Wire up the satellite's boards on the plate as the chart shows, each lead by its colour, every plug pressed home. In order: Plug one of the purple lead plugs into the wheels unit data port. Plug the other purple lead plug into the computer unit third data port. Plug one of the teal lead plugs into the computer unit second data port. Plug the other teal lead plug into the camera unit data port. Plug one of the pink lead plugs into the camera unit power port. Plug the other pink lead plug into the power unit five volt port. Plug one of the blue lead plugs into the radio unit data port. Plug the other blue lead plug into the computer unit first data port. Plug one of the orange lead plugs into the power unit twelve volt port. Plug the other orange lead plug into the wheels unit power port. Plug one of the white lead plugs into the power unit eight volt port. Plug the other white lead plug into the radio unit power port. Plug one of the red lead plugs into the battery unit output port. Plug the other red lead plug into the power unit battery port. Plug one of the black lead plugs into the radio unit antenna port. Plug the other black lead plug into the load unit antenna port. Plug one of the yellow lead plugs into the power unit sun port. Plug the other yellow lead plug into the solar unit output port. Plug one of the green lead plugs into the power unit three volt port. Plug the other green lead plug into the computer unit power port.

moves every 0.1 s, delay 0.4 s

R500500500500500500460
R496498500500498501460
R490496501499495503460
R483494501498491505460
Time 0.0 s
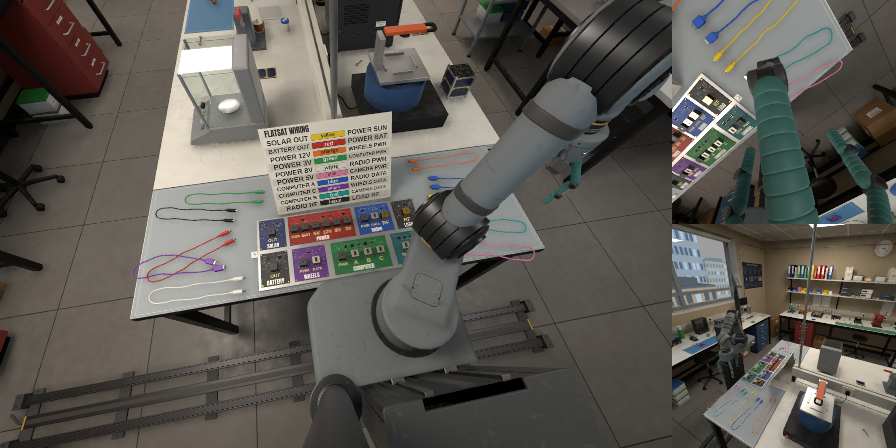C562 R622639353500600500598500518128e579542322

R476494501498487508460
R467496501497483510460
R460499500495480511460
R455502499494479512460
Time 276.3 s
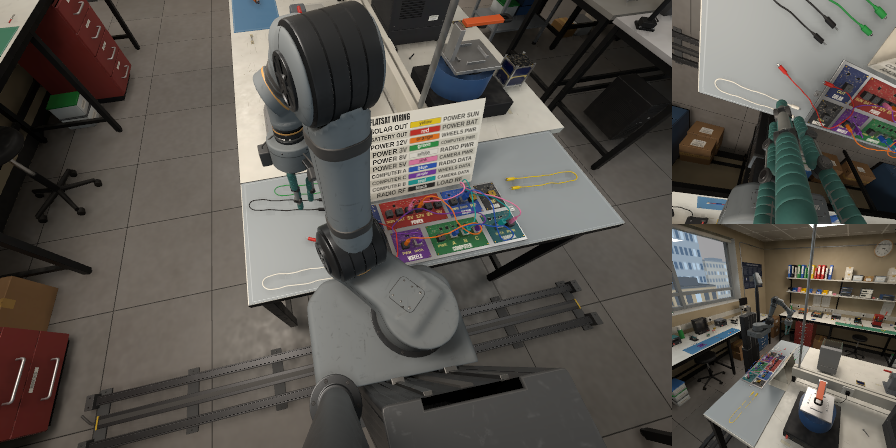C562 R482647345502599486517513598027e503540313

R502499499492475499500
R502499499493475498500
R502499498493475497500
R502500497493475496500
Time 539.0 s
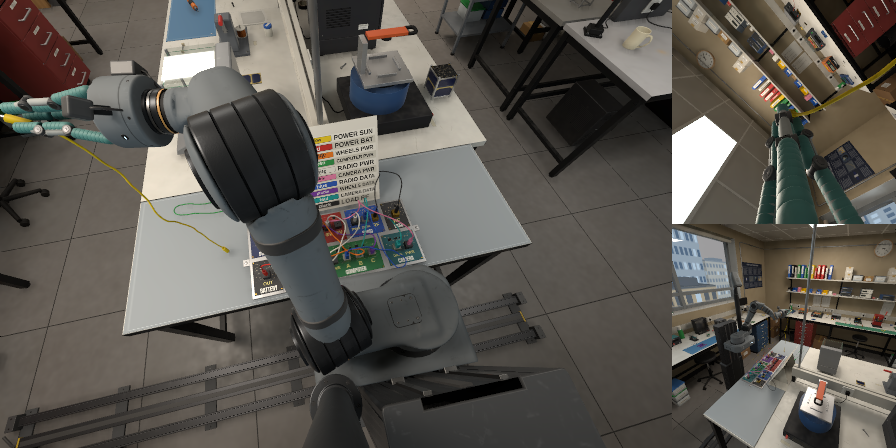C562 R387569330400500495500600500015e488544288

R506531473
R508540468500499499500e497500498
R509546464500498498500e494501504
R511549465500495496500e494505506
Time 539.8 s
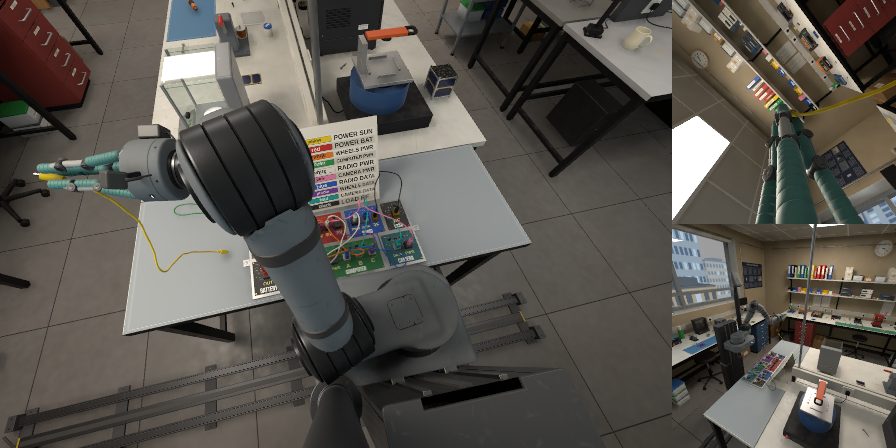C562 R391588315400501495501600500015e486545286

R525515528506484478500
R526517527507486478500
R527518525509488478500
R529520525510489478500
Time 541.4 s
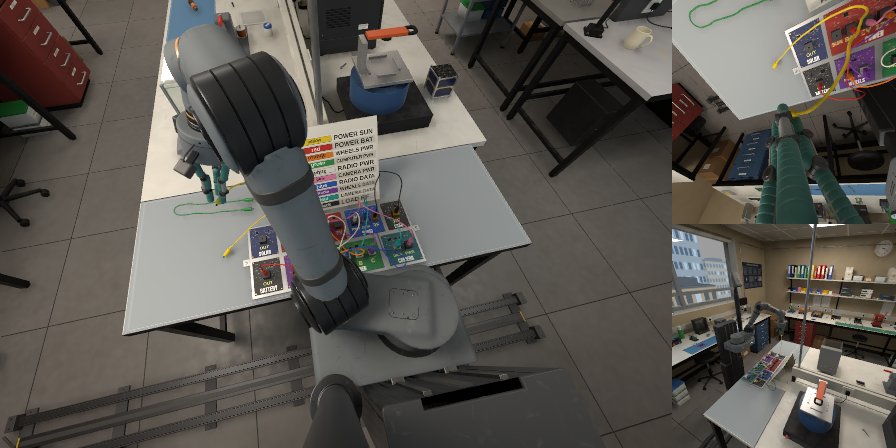C562 R435633338477597487583526550015e484545302

R525533507510511478500e469527505
R522539504507511481500e470532509
R518547501505510485500
R511555499503507491500
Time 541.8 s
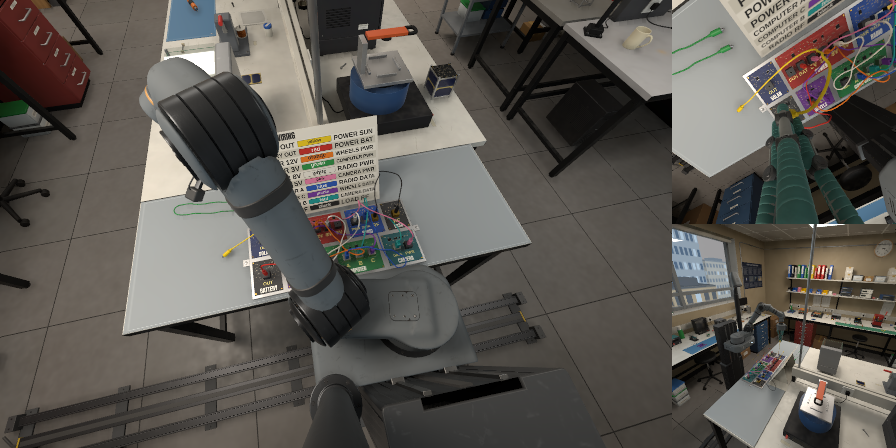C562 R447646343511599505590487541015e475550300

R505559499502504496500
R503554498500502499500
R502546498500500500500
R500535499
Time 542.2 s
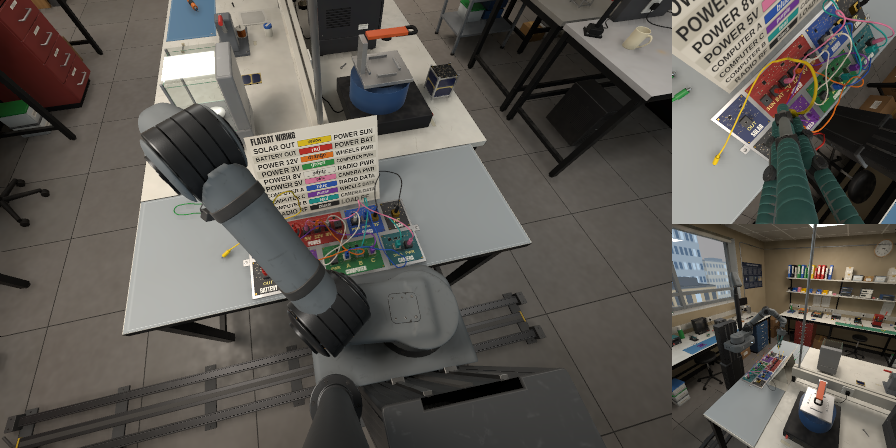C562 R456662346540591511588458523015e462563306

R500524498
R500512498
hold
R500500500
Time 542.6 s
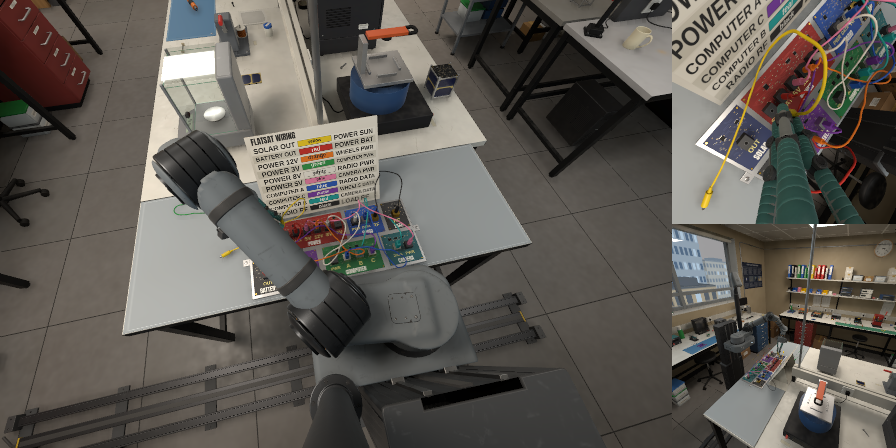C562 R458685346546588511586453519015e454578311

hold
hold
hold
hold
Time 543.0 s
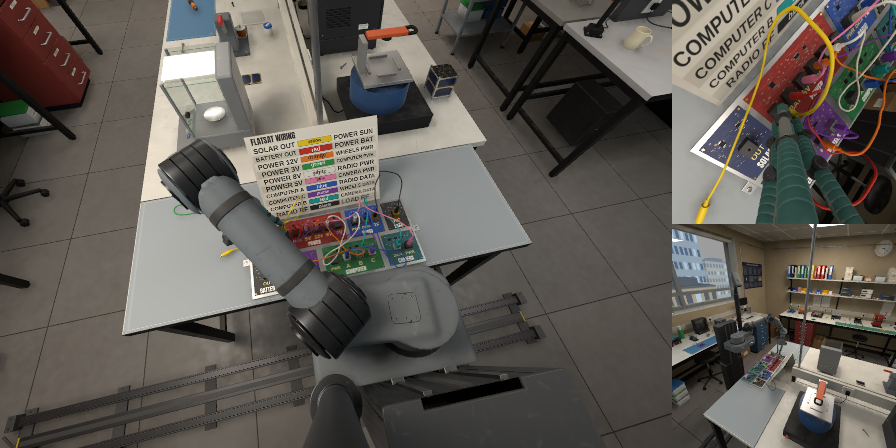C562 R458692346545589512587454519015e453582312

R499502499500500498490
R498504498501500495500
R498505499
R499505499
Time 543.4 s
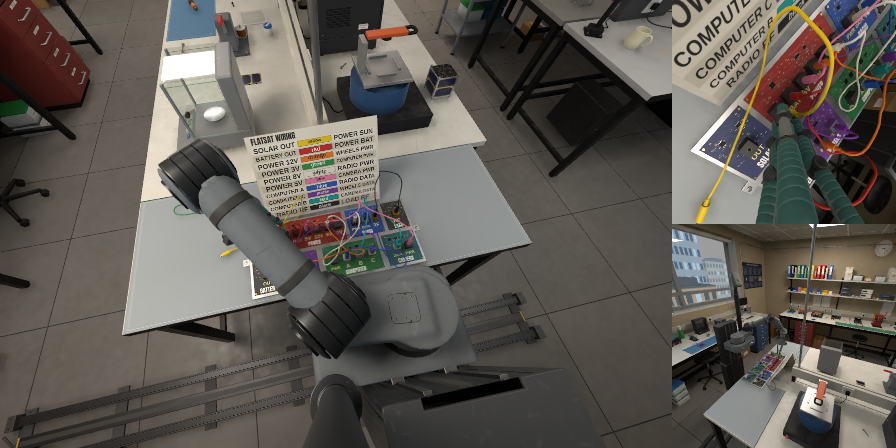C562 R458692346545589511587454519015e453582313

R500504500
R501504500
R500504500
R500504500
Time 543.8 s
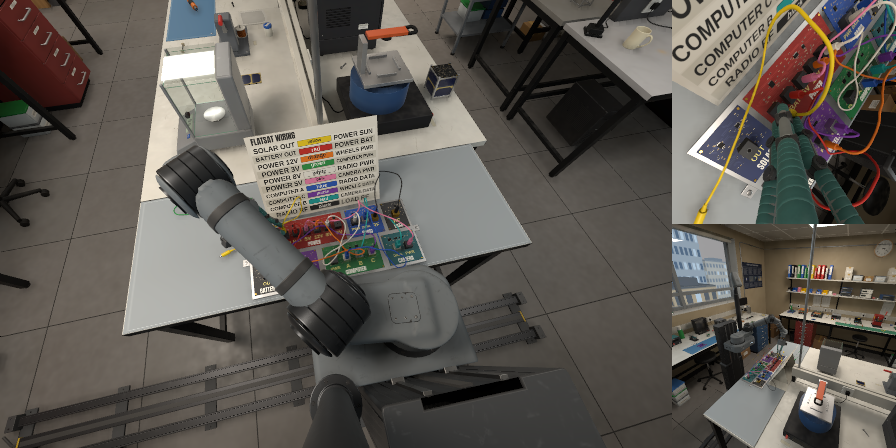C562 R457693345549587512585450519015e450585312

R500505500
R500506500
R500507500
R500508500
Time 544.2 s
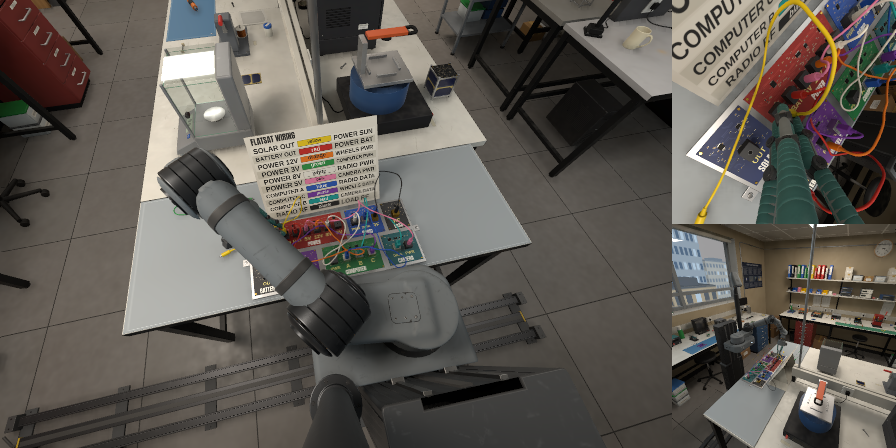C562 R457695346549587512584450519015e450586313

R500509500
R500509500
hold
R500506500499500501500
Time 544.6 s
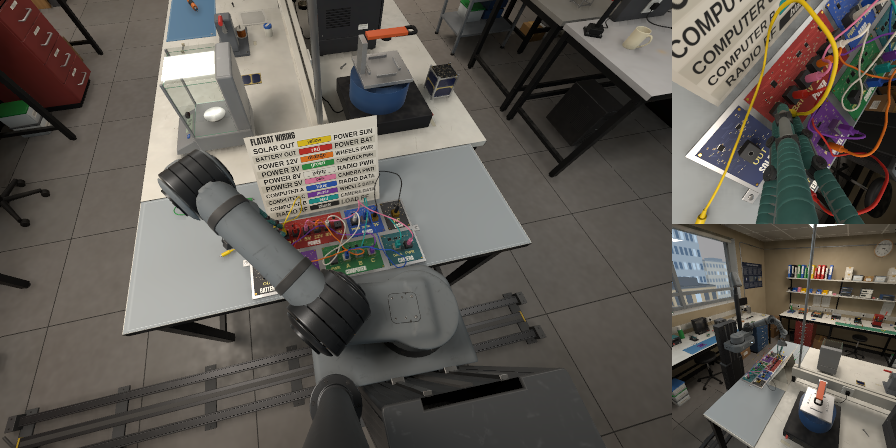C562 R457696346549586513584449518014e449588313

hold
hold
hold
R501502500
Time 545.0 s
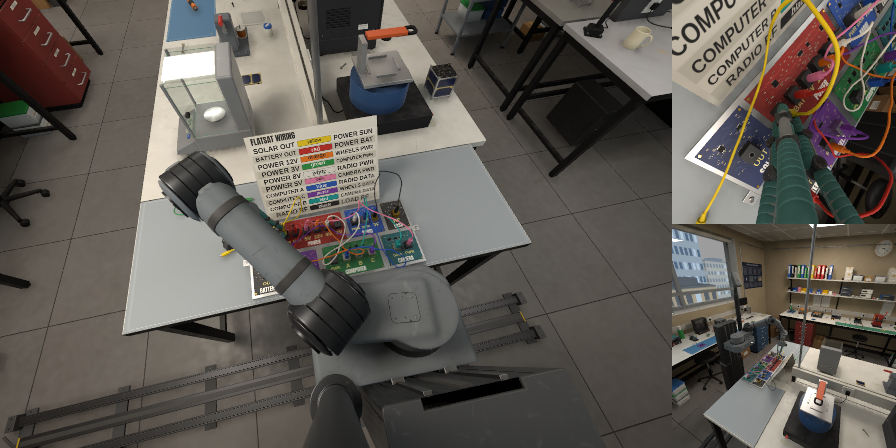C562 R457697346549586513584449518014e449589313

R501499500
hold
hold
hold
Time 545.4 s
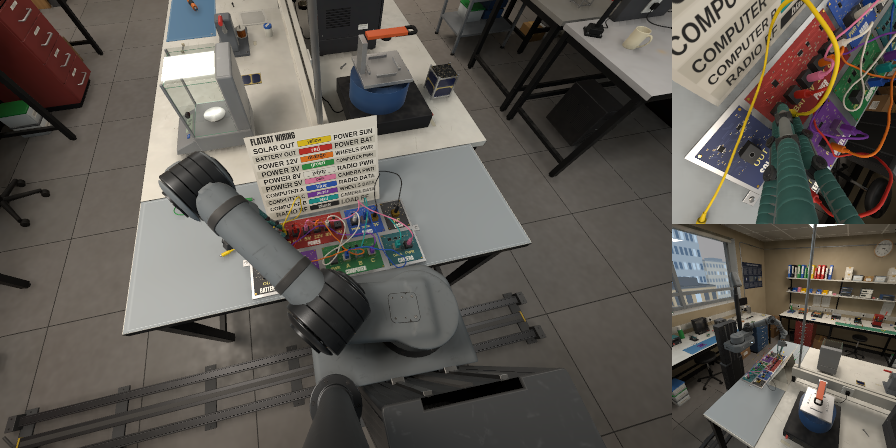C562 R457697346550586513584449519014e449589313

hold
hold
hold
hold
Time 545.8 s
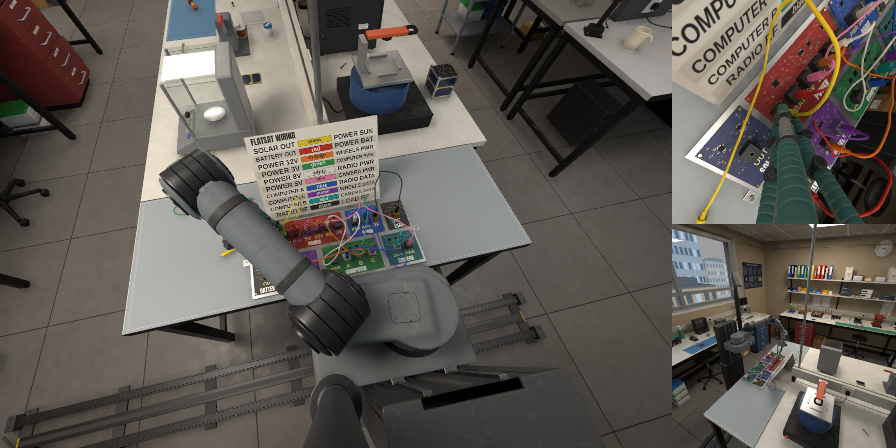C562 R457697345548587512585450519014e450588313

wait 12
R501499500500500500512
hold
hold
hold
hold
hold
R499499500
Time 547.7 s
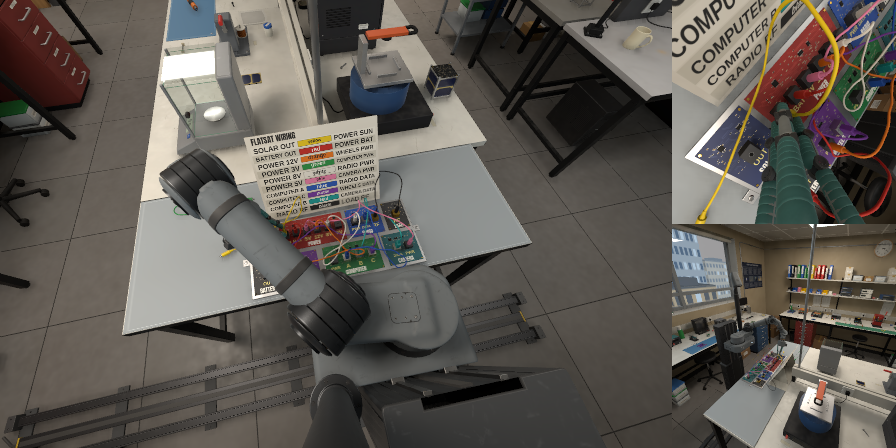C562 R457697346548587512585450519022e450587313

R499496500
R495492499
R490487497
R484482496
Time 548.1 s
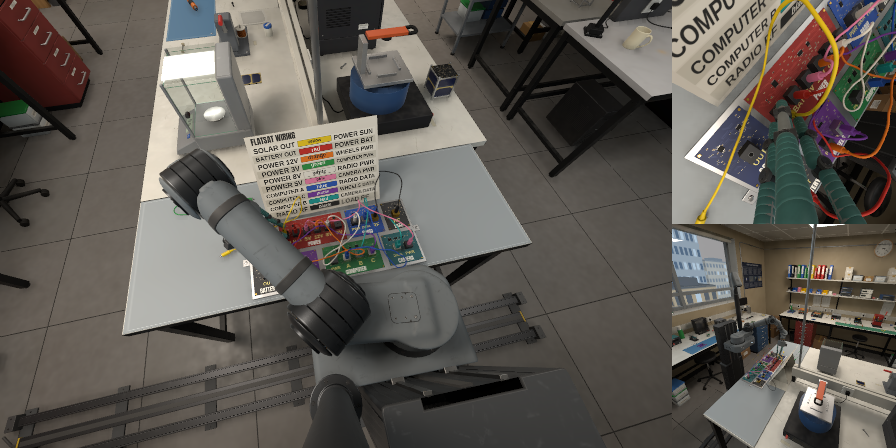C562 R457697346548587512585450519027e450588313

R481478496
R484472497e499489491
R490466499e504483491
R494458499499500502500e510474492
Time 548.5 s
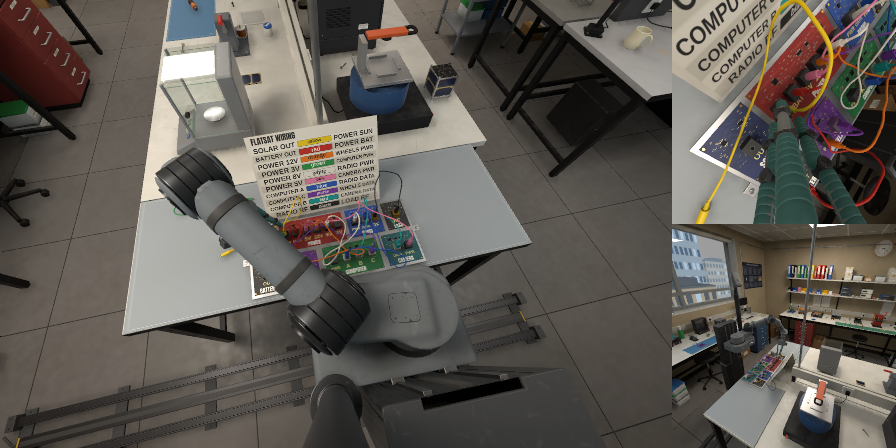C562 R455693345548587512585450519027e449586312

R494451499499499505500
R493459499497498511500
R492480498495497518500
R491496498493496522500
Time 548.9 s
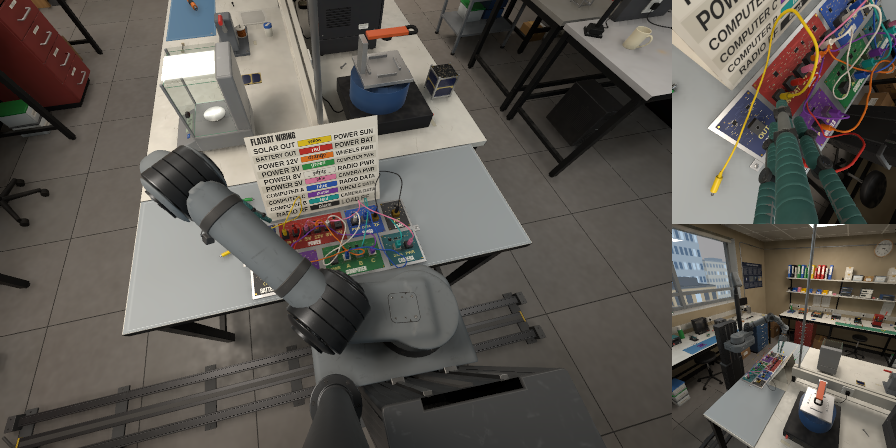C562 R449681343548587512585450519027e450580308

R490501498492495524500
R489501498492495524500
R489500498492496524500
R488500499491496524500
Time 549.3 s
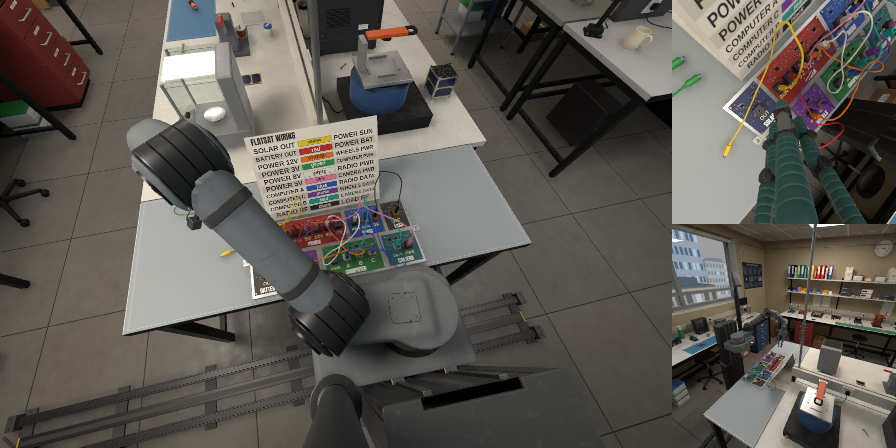C562 R445666343532594509591467524027e459565305

R488500500491496524500
R489501499490495524500
R488501498490495524500e519511524
R487501498489496524500
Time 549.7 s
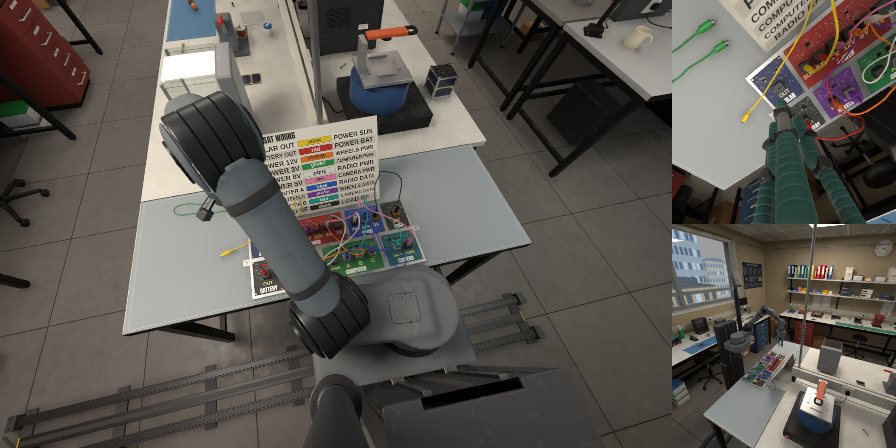C562 R440666341497600499594503533027e472557306

R486501497489495524500
R486508499489495524500
R486520499488495524500
R488534499489496521500
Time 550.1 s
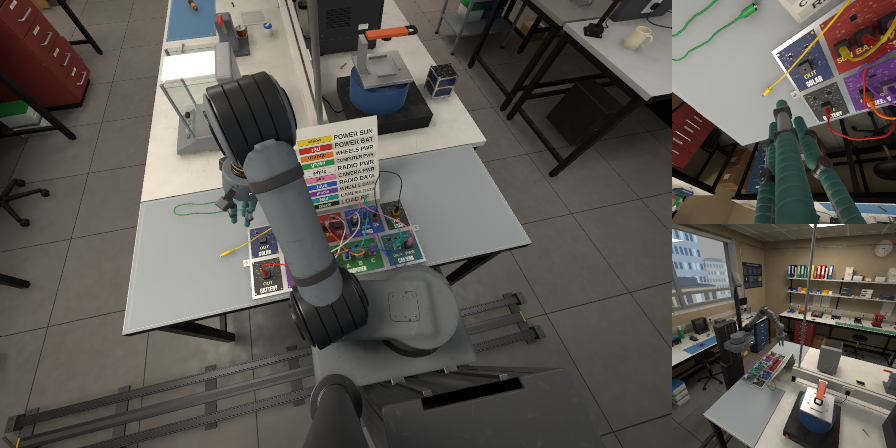C562 R435666341464592484585539536027e480557315

R490547498492498516500
R492552497494499511500
R493548496496499507500
R494538496
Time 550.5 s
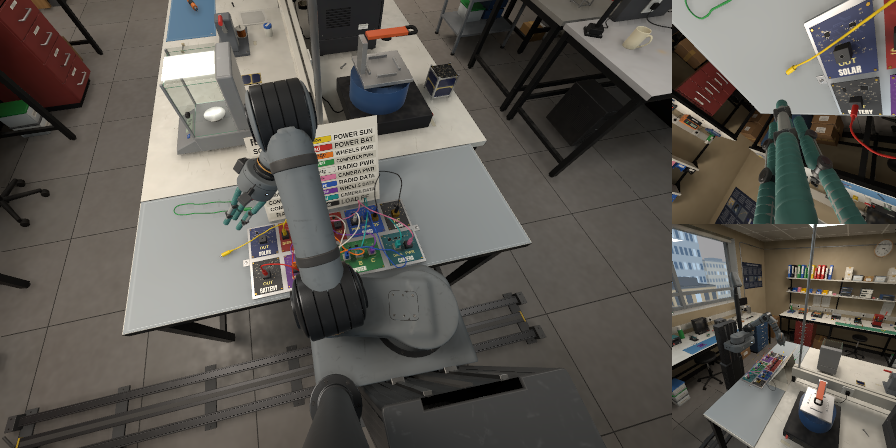C562 R429669340438571467563570533027e485570332

R495528496
R497518496
R499508498
R500502500
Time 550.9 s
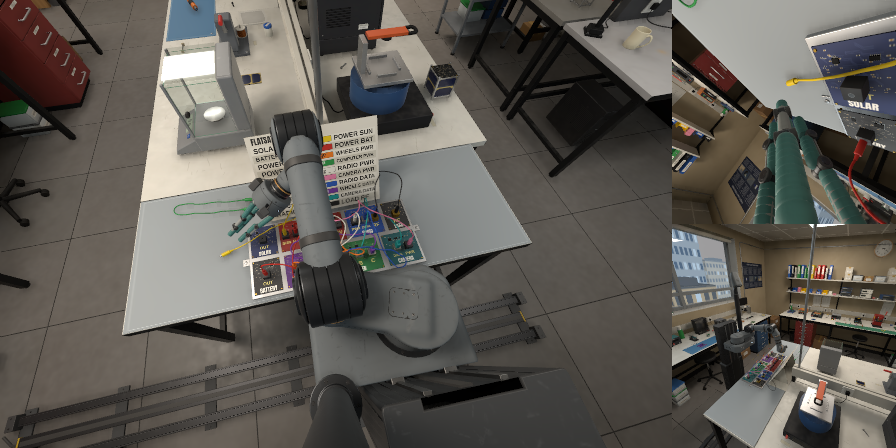C562 R426690340428555458548583527027e486596346

R500500500500500500500
R500500500
hold
R494503497
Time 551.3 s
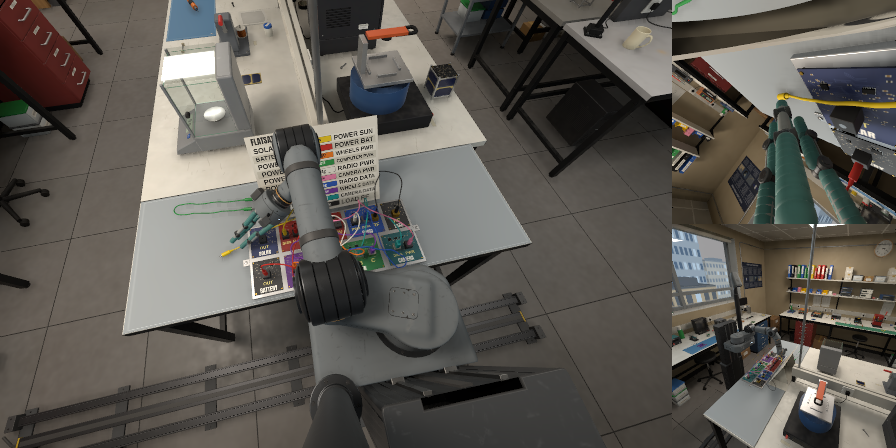C562 R424698339427555458547584527027e484604348

R484507491500499500500
R476510487
R476511487500499500500
R482511490500499500500
R490510494
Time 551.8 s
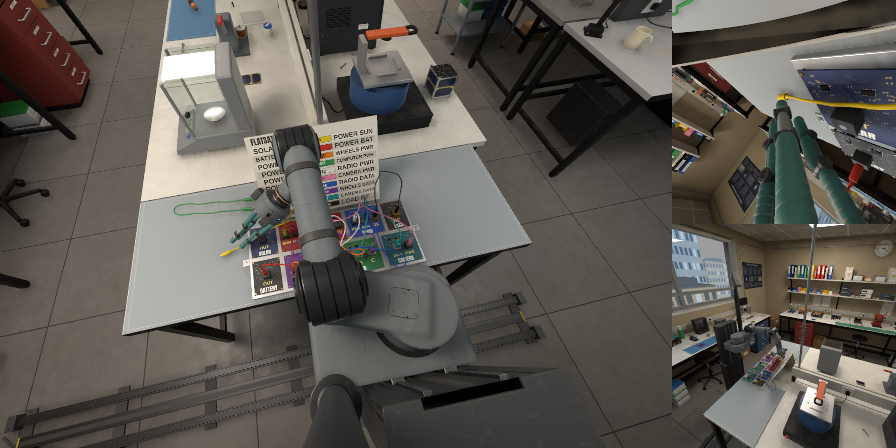C562 R423698338427554458547584527027e483605347

R496509498
R499508499
R500505500
hold
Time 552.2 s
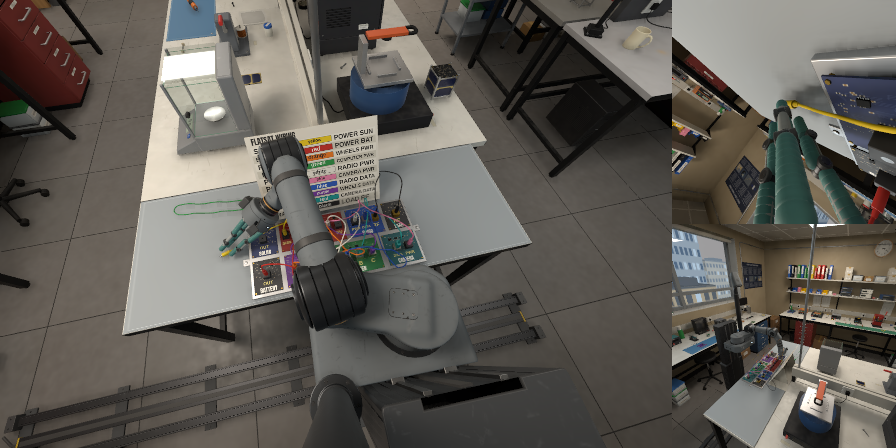C562 R414703333428554456547584528027e476609344

hold
R500503499500500499483
hold
R499503499
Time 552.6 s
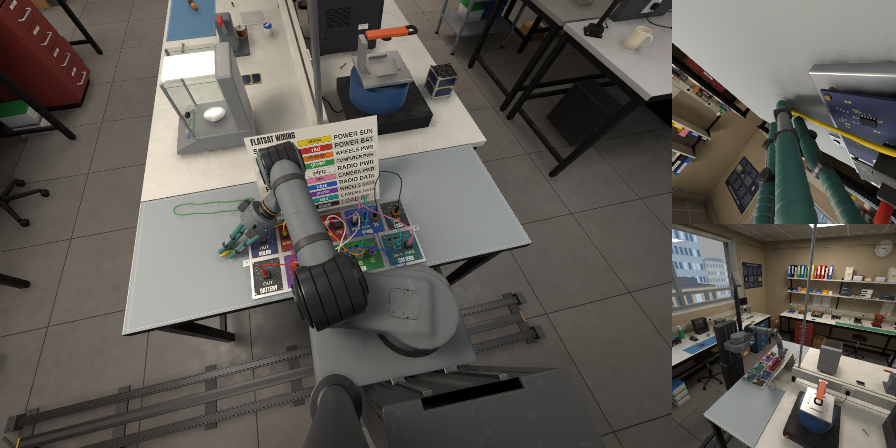C562 R412706333428554456546584528026e475612343

hold
R500501498500499500500
hold
hold
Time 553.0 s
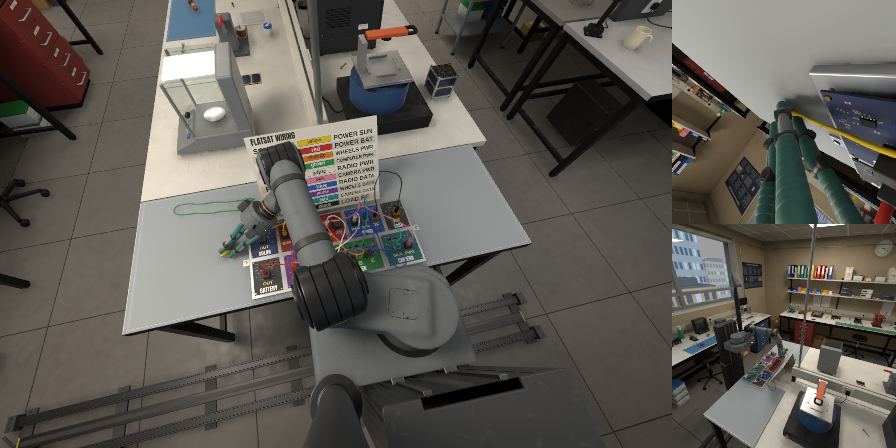C562 R412706333428554457546584528020e475612343

R500501500500500500504
hold
hold
R500492500
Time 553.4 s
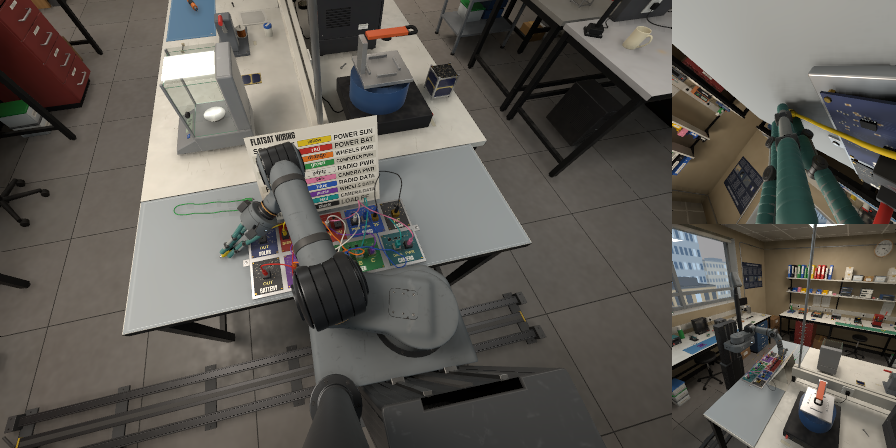C562 R412706332428554456546584528015e475613343

R500482500500500499500
R500470501501500498500
R501461501501500497500
R502451501503499495500e501449481
R504444502504499493500e503440474
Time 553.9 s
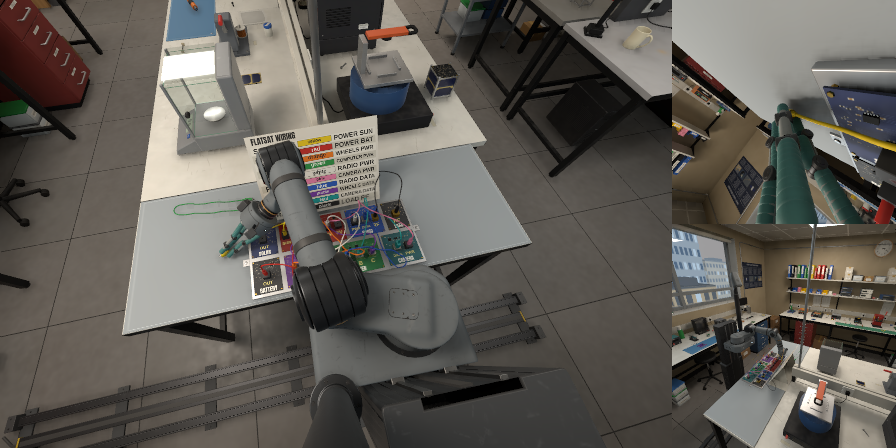C562 R413704332428554457546584528016e475612343

R506442501506499489500e501434470
R508445502508498485500e499436466
R510456504510498481500
R513470505512498479500
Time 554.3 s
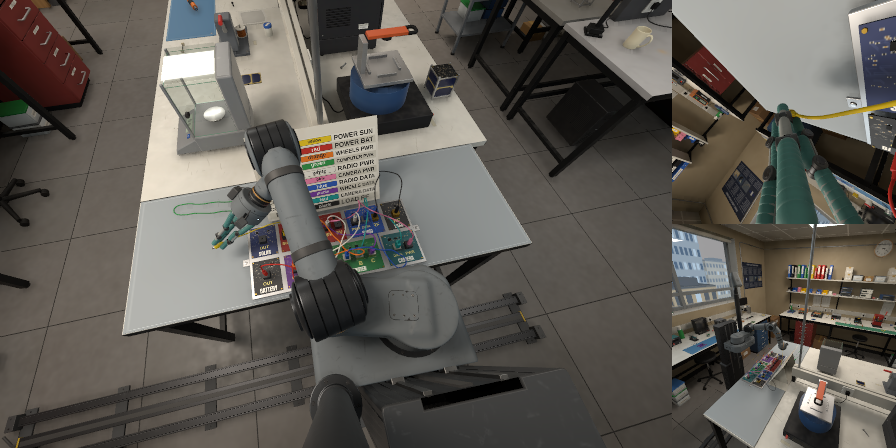C562 R413686333432561459552580532016e475594338

R514484505513498478500
R514494505514498477500
R514498506515499478500
R514499506515499478500
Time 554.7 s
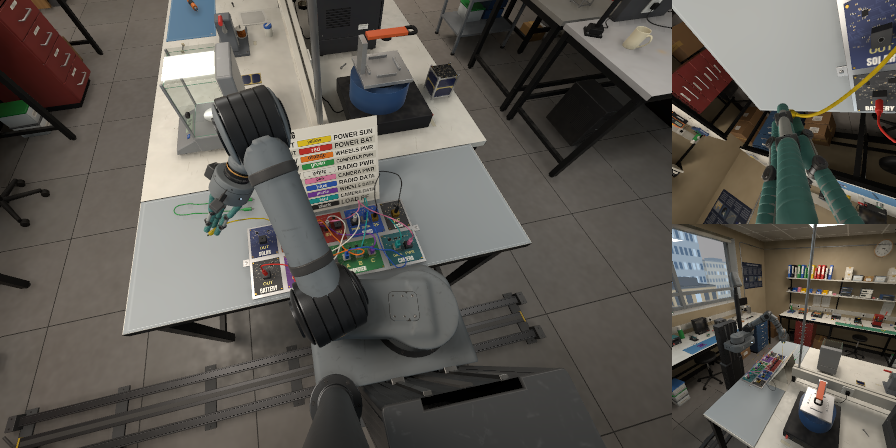C562 R417665334449580468568560542016e475567323

R515500506515499478500
R515500506515499477500
R515500506515499477500
R515500506515498478500
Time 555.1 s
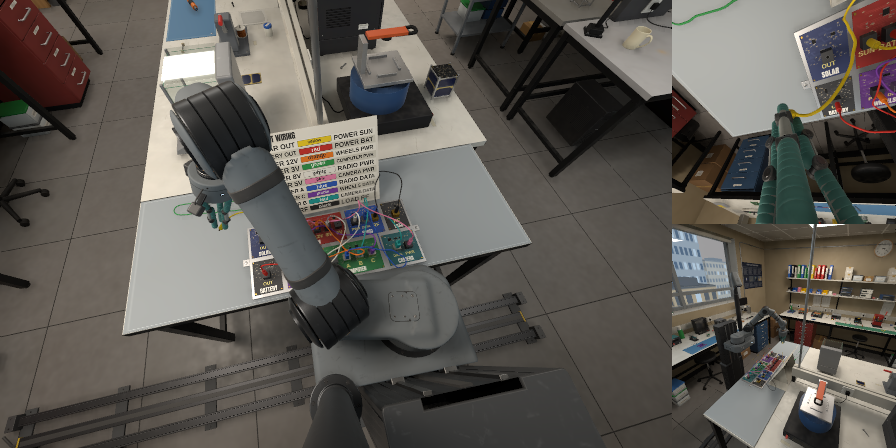C562 R424662335478597486581526553016e472557310

R516500506516498478500
R517500506516499478500
R515507506515499480500
R513517505512499483500
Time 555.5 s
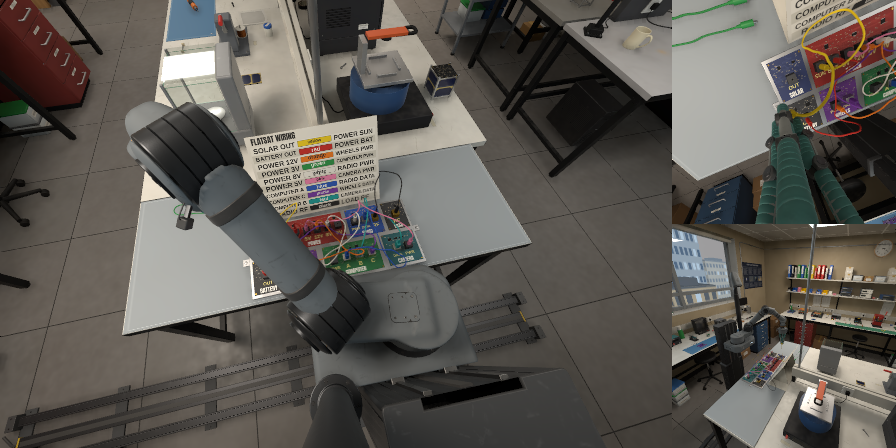C562 R430662337506600504583492555016e464558302

R508536503507499490500
R503551501504499496500e481537500
R501552500
R500544499
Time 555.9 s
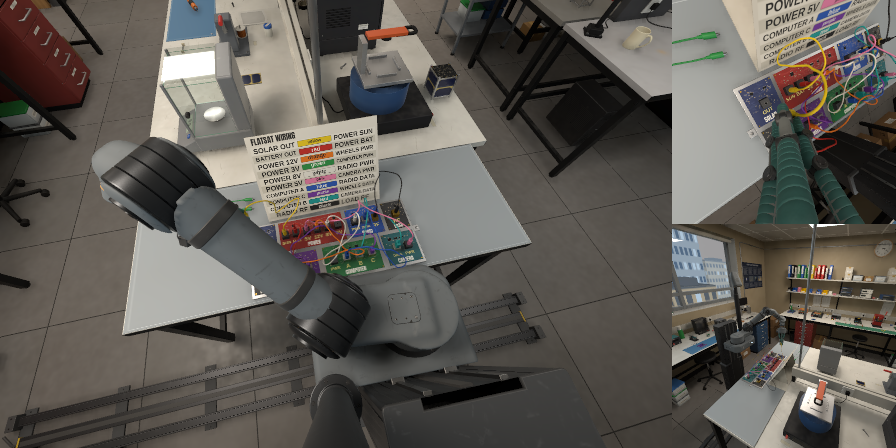C562 R438664340538588528573453550016e453565296

R500533500
R500523501
R500512500499500500500
hold
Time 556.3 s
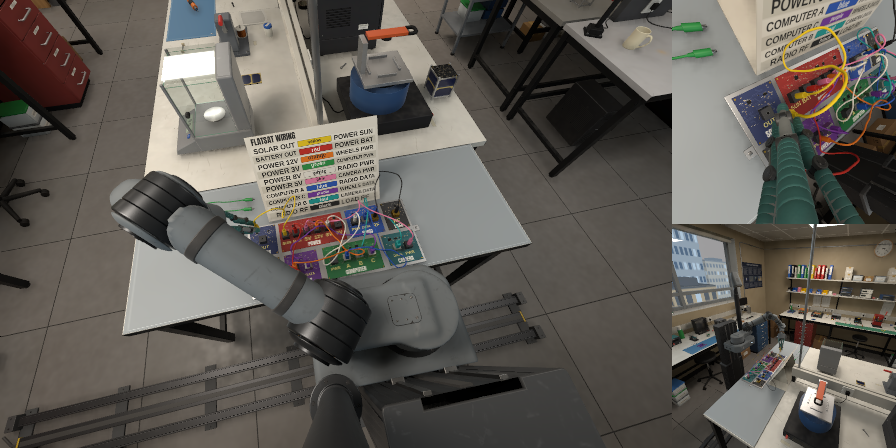C562 R439684341544583533569445547016e445580297

R500500500
hold
hold
R499502499500500500490
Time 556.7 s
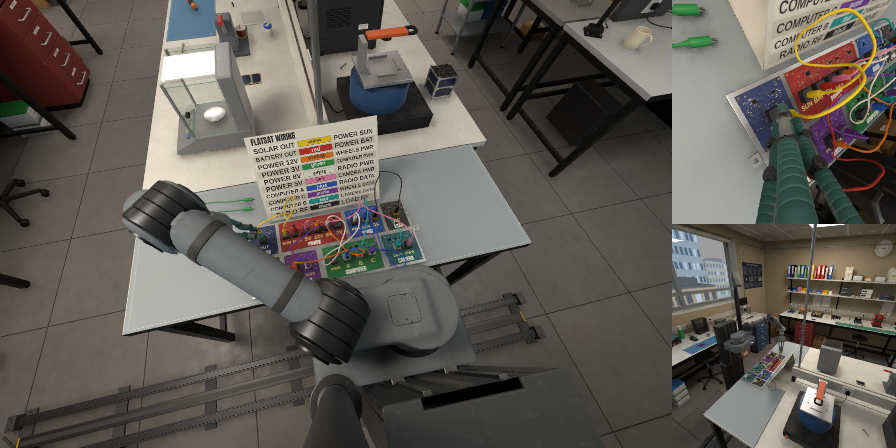C562 R439692340544584532569445548016e442588298

R498503497501500499500
R499504498
R499504499
R500504500
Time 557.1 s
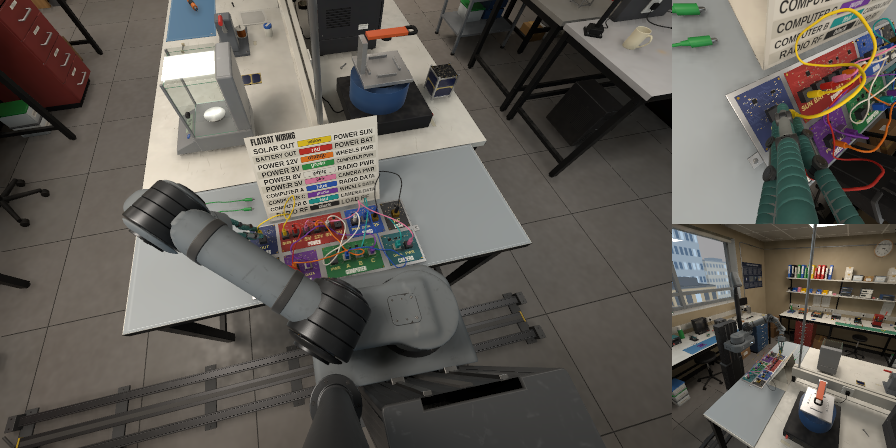C562 R439692341544584532569445548016e442588298

R501504500
R501504500
R500504500
R500505500
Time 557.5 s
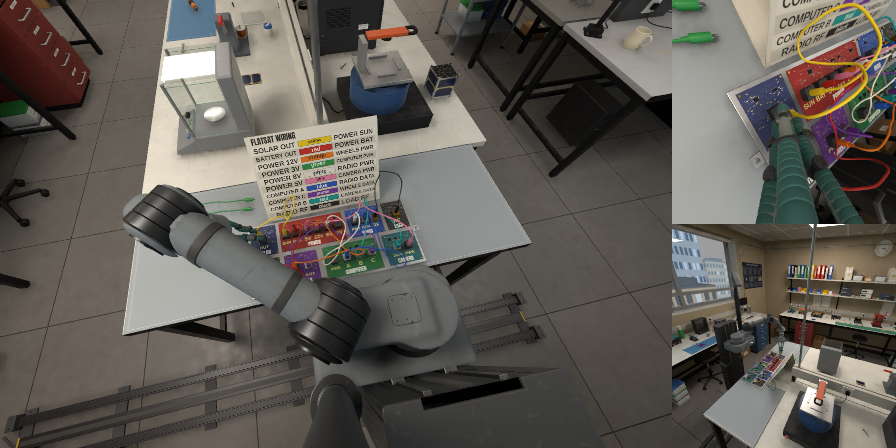C562 R439694340545583533568444547015e441590298

R500506500
R500507500499500500500
R500508500
R500509500
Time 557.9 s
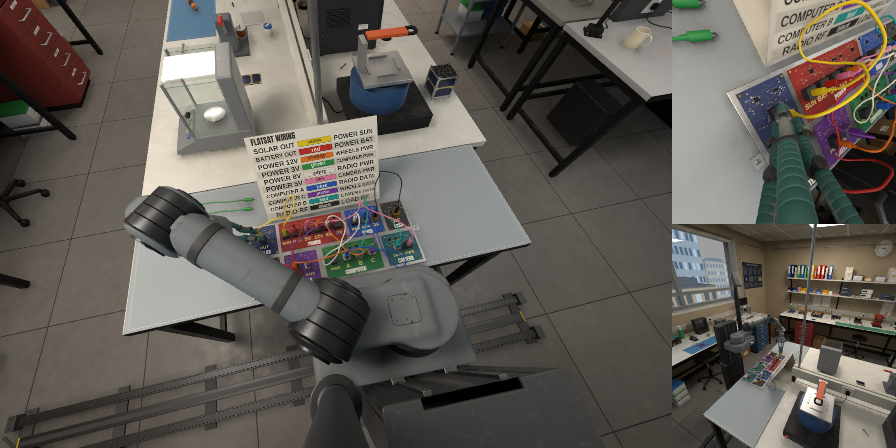C562 R439695340545583533568444547015e440591298

R500510500
hold
hold
hold
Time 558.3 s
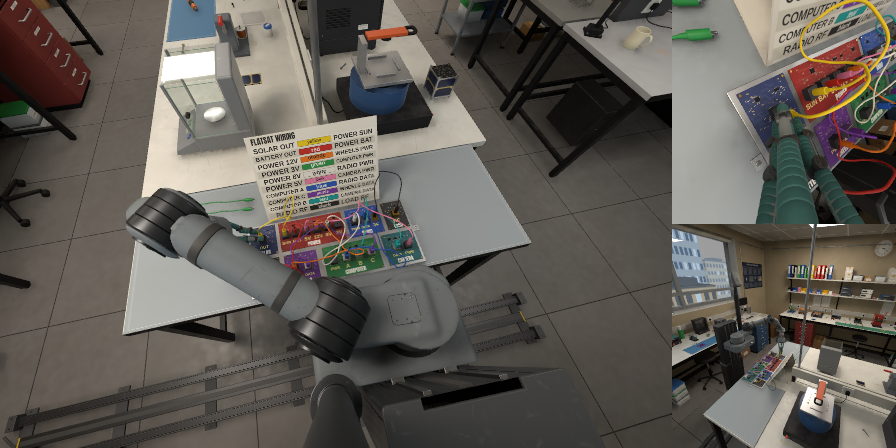C562 R438697340545583533568444547015e440592298

hold
R500503500
R500499500
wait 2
R500499500
